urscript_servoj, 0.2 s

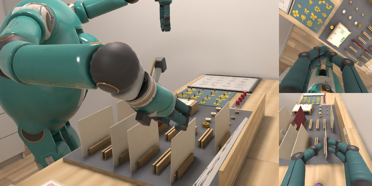R joints 12 77 10 52 124 -92 -1, 396 -601 162, 45 64 -62, 83 -55 3, 14, tips 0 -16 145, 12 15 146, -12 15 146. L joints 113 31 -66 74 -77 104 -21, 468 -18 336, 0 0 -100, -1 -100 0, 0, tips 0 5 145, 12 -3 146, -12 -3 146. Torso joints 480. Base. Camera 312 -1148 375, 3 96 -26, 100 -4 -5
servoj([0.2151, 1.3446, 0.1739, 0.9050, 2.1558, -1.5987, -0.0261]) # right
rq_move(227) # right
set_thumb([0.000, -0.016, 0.145]) # right
set_index([0.012, 0.015, 0.146]) # right
set_middle([-0.012, 0.015, 0.146]) # right
servoj([1.9649, 0.5363, -1.1567, 1.2857, -1.3445, 1.8077, -0.3677]) # left
rq_move(255) # left
set_thumb([0.000, 0.005, 0.145]) # left
set_index([0.012, -0.003, 0.146]) # left
set_middle([-0.012, -0.003, 0.146]) # left
set_torso([0.480])
set_base([0.000, 0.000, 0.0000])

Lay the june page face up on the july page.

servoj([0.2194, 1.3295, 0.1646, 0.8964, 2.1424, -1.5905, -0.0403]) # right
set_index([0.012, 0.014, 0.146]) # right
set_middle([-0.012, 0.014, 0.146]) # right
servoj([1.9652, 0.5369, -1.1564, 1.2866, -1.3441, 1.8080, -0.3671]) # left
set_thumb([0.000, 0.004, 0.144]) # left
set_index([0.012, -0.002, 0.146]) # left
set_middle([-0.012, -0.002, 0.146]) # left
